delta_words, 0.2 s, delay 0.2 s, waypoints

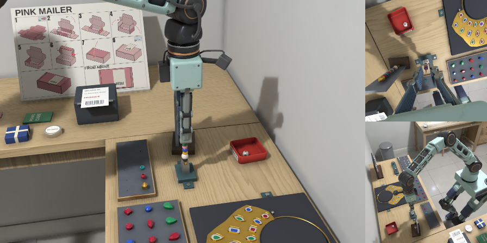R -5 467 721, -1 100 -1, 16 -1 -99, 22. Base. Camera 594, -1 52 85, 100 2 0

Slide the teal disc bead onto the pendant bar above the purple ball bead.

R left 13 up 44 away 1 tipright 1 open 1 B500500500
